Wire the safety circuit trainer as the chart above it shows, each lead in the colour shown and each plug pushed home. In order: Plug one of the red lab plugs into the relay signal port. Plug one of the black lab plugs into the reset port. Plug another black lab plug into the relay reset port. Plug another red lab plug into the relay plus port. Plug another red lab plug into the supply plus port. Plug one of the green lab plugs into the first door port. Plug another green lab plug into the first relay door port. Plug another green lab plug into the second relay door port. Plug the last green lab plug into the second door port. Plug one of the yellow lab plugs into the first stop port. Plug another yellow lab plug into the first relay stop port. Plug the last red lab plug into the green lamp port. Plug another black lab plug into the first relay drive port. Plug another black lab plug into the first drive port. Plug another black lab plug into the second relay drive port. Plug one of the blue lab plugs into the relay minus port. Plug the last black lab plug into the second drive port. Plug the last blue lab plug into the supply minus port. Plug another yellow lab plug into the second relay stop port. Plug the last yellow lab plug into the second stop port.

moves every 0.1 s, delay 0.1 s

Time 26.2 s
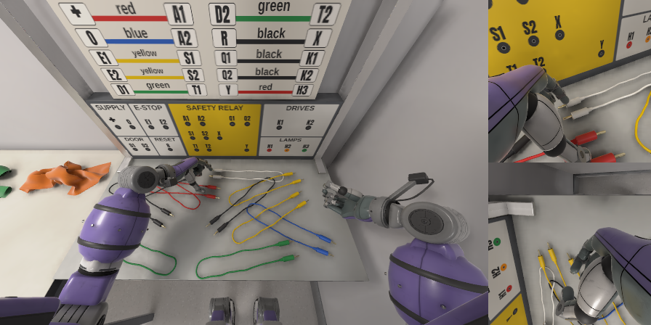C552 R557607306425518563529595507012t518528607i518566607m506544574r490540566e570603205 L467626325548587500482510402050t516497624i515409625m506457574r490460566e424603231 E500552

L505497502505500502500
L504498502504500502500
hold
hold
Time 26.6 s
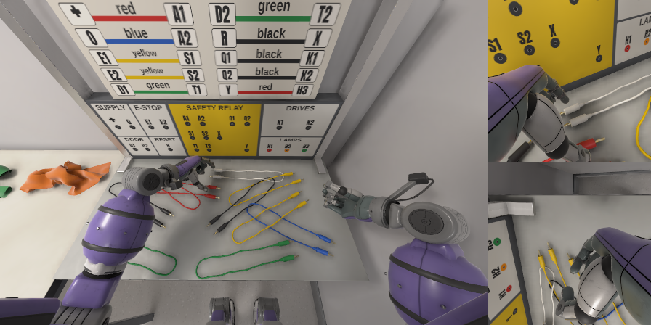C552 R557607306425518563529595507012t518528607i518566607m506544574r490540566e570603205 L469625327546589505482515403050t515498624i515408626m506457574r490460566e425603230 E500552

hold
L500504500
L500509500
L500511500
L500511500
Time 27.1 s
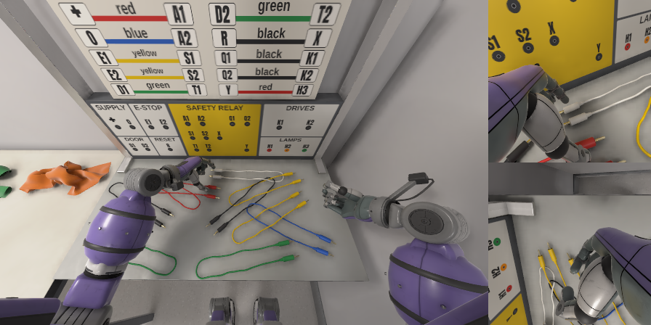C552 R557607306425518563529595507012t518528607i518566607m506544574r490540566e570603205 L469627327546589505482515403050t515498624i515408626m506457574r490460566e426603230 E500552

L500511499
L500510497
L499506494
L498501491
